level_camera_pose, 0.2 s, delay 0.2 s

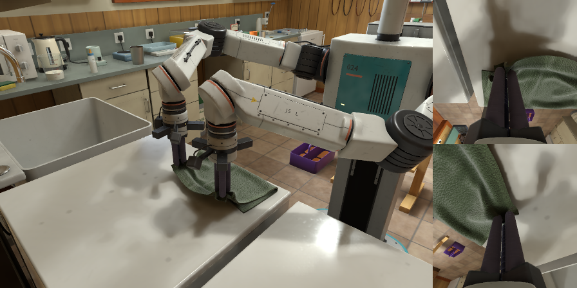R -118 437 740, 0 100 -1, -59 0 -81, 9. L 6 436 594, -1 100 0, -86 0 52, 9. Camera 488, -1 46 89, 100 2 0
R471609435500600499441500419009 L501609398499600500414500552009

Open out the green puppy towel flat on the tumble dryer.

R475585441500600500450500414004 L510585406500600500413500549004
